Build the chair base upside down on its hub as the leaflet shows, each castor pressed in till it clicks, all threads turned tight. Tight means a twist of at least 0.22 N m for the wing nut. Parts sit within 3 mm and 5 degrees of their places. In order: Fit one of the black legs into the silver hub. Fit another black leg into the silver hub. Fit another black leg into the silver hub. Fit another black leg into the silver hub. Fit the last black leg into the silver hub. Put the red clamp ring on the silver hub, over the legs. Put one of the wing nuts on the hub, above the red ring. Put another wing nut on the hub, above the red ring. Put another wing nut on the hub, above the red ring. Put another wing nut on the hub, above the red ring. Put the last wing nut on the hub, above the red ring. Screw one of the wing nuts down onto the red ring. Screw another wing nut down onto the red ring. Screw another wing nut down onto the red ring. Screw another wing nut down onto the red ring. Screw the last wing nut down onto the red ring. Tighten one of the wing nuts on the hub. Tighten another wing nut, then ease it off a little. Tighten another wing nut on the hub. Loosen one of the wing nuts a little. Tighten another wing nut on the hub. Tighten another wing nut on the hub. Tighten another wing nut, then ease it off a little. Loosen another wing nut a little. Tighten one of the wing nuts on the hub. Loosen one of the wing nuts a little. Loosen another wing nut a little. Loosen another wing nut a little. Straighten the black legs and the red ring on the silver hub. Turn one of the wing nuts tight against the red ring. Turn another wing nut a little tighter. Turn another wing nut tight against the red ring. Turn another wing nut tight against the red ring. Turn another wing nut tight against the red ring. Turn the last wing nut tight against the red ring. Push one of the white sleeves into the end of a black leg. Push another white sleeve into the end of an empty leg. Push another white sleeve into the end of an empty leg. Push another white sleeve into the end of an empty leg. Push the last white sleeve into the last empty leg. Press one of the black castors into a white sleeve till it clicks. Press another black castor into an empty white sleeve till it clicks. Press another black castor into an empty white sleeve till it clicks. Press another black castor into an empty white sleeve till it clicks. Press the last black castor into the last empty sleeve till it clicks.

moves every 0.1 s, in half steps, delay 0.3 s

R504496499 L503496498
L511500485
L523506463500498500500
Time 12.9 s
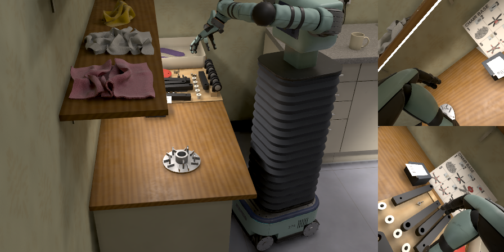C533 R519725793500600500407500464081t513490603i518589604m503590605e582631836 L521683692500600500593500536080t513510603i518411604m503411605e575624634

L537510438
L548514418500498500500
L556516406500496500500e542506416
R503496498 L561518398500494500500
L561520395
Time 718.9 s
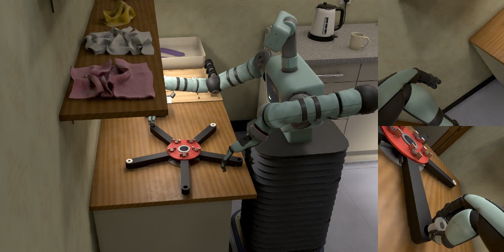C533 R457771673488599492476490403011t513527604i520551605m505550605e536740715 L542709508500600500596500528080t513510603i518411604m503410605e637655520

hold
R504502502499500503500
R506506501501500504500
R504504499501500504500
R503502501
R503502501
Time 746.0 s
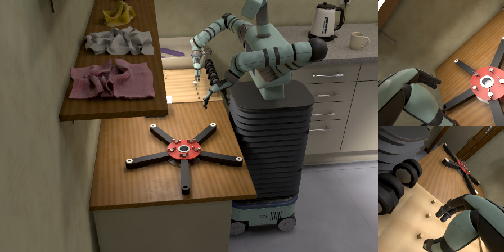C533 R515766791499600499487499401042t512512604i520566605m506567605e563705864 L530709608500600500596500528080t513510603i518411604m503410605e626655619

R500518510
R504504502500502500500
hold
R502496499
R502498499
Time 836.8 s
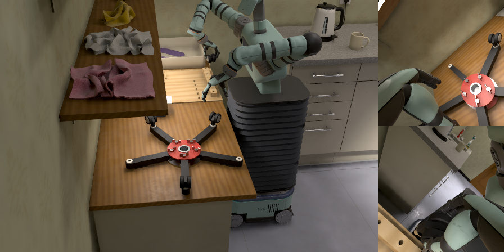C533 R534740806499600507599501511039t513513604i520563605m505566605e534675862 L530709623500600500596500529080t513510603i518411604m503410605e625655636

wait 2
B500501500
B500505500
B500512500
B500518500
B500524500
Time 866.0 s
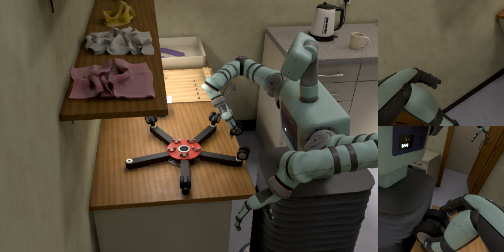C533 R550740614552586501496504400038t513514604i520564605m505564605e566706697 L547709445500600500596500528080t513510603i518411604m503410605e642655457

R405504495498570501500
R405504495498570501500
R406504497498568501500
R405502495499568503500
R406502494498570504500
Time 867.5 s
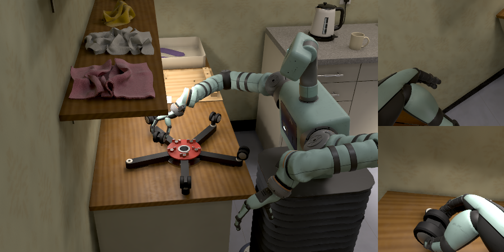C533 R469746607481583448408503538038t513514604i520564605m505564605e547717682 L547709446500600500596500528080t513510603i518411604m503410605e642655458

R411516486501566504500
R422524488502558503500
R440532490502548503500
R467534494501530504500
R487528499501514504500
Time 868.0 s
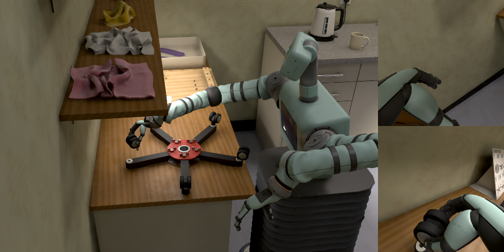C533 R442751604453583469448502586038t513514604i520564605m505564605e530723652 L547709445500600500596500528080t513510603i518411604m503410605e642655458

R497514502
R501502502501502502500
hold
hold
R504496495t501528492m500487497
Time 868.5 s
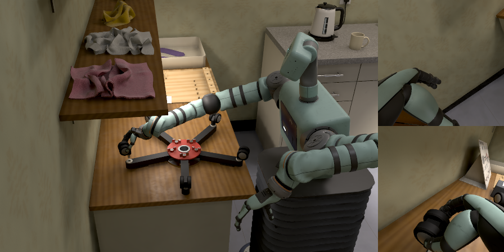C533 R434759603446582480466501594038t513514604i520564605m505564605e526723634 L547709445500600500596500528080t513510603i518411604m503410605e642655458

R504498492497502499500e496492491
R504500492
R505504494
hold
R503498501
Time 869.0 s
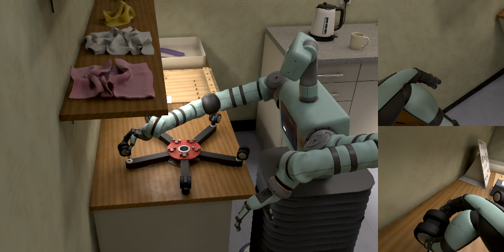C533 R434759602446582480467501594038t512514604i520564605m506565605e526722633 L547709445500600500596500528080t513510603i518411604m503410605e642655458

R503496501497500499500
hold
hold
R502498503499504498500
R501498502497508499500t504527492m499486496
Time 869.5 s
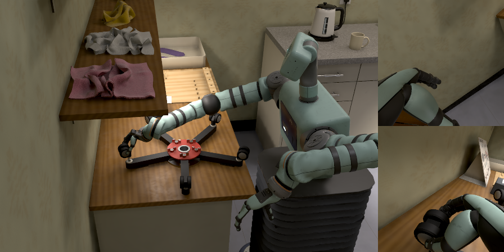C533 R435760601446582479467502594038t511514604i520564605m506565606e526722632 L547709445500600500596500528080t513510603i518411604m503410605e642655458

R503496501
R504496502500502500500
hold
hold
hold
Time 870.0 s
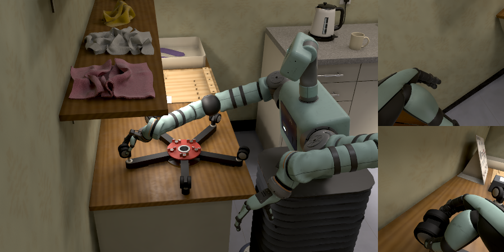C533 R435760601446582480471504596038t512514604i520564605m506565605e526722630 L547709445500600500596500528080t513510603i518411604m503410605e642655458

hold
R501496502500498500500t505538485i498480495m499480493
R501496502501496502500t505540483i498478494m499479492
R504498502501496502500t505541483
R505502504
R502506503
R501506502
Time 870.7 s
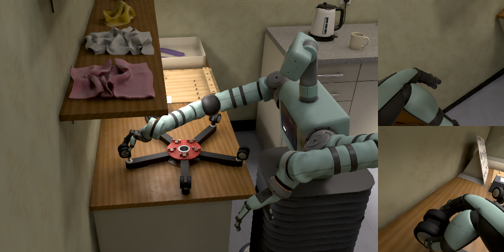C533 R434760600446582480469503595038t513514604i520564605m505565605e526722631 L547709445500600500596500528080t513510603i518411604m503410605e642655458

hold
R504498502
hold
hold
R502502503
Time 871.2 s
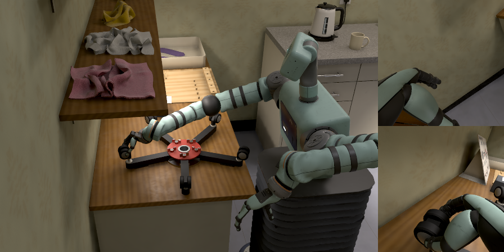C533 R434762600446582480469503595038t513514604i520564605m505565605e526723631 L547709445500600500596500528080t513510603i518411604m503410605e642655458

R504510502500498500500
R504514502
R502514503
R504514502
R503512501
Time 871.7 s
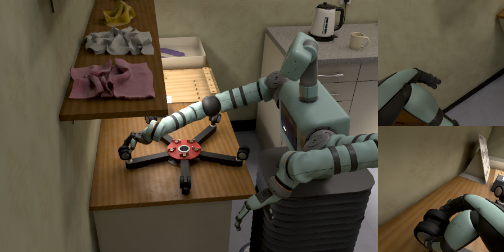C533 R435763601446582480468503595038t513514604i520564605m505565605e527724631 L547709445500600500596500528080t513510603i518411604m503410605e642655458

R503514501
R501518502
R501518502
hold
R500508500
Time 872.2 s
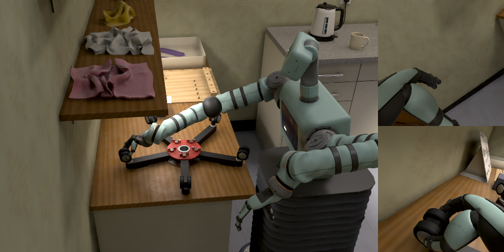C533 R435766601446581479468502595038t514515604i521565605m506565605e527725630 L547709445500600500596500528080t513510603i518411604m503410605e642655458

R500500500
R500496500
R500490500
R503488501
R503486501
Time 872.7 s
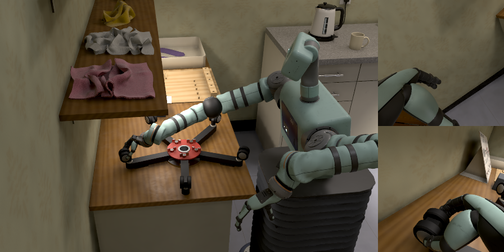C533 R435766601446582480468502595038t515515604i521565605m506564605e527725630 L547709445500600500596500528080t513510603i518411604m503410605e642655457

hold
hold
Rt504532490i499483497m500484495
Rt501512498i500494499m500494499
Rt500499500i500501500m500501500
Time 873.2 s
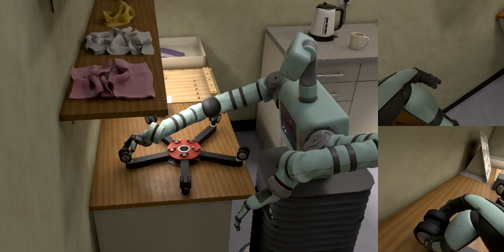C533 R435766601447582480468503595038t513514604i520564605m505565605e527725631 L547709445500600500596500528080t513510603i518411604m503410605e642655458

Rt500499500i500501500
Rt501499500i500502500m500501500
Rt501498500i500502500m500502500
Rt501494500i500505500m500505500
Rt500490500i500510500m500511499
hold
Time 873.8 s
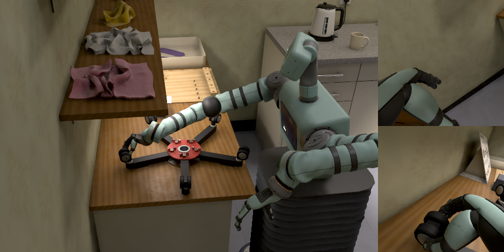C533 R435764601446582479468503595043t513512604i520568605m505567606e527724631 L547709445500600500596500528080t513510603i518411604m503410605e643655458

Rt500496500i500504500m500504500
Rt500499500i500499500m500499500
hold
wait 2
R503482501
R503466501
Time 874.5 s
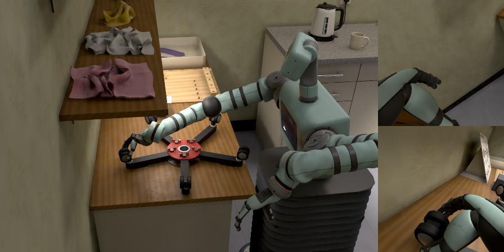C533 R435765601446582479468503595061t513502605i520576606m505576605e527724631 L547709445500600500596500528080t513510603i518411604m503410605e642655458

R502446503e493478507
R503428505e491470511
R510420508502496499500e492472520
R518416512502490496500
R537420523502476492500
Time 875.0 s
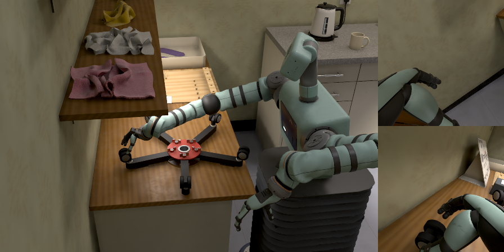C533 R435756601446582479468503595061t513502605i520576606m505576605e526722632 L547709445500600500596500528080t513510603i518411604m503410605e642655458

R555430535505464489500
R572452548510454486500
R583472554512446482500e539492609
R592480556515440483500
R598482559518436483500
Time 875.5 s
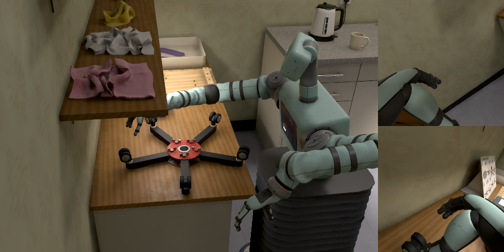C533 R443737605454585473452502588061t513503605i520575606m505576605e527717647 L547709445500600500596500528080t513510603i518411604m503410605e642655458

R600484560520434484500
R600484557521434488500
R602484556522434490500
R602484556523434491500
R602484556524436496500e592462568
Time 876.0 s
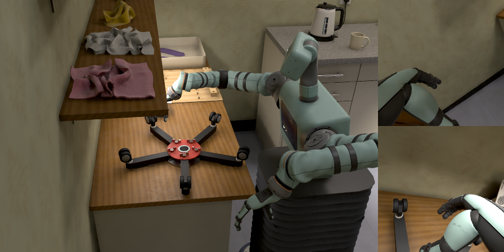C533 R472731622486595471410500543061t513503605i520575606m505576605e542714677 L547709445500600500596500528080t513510603i518411604m503410605e642655458

R602486556523436499500e601460559
R594486552520440501500e603458548
R581486544517448500500e589476534
R564490534513460501500
R546494524510472500500
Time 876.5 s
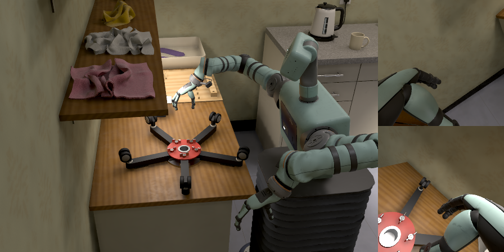C533 R500728637500600491401499483061t513503605i520575606m505576605e568704698 L547709446500600500596500528080t513510603i518411604m503410605e642655458

R526496514507484500500
hold
hold
hold
hold
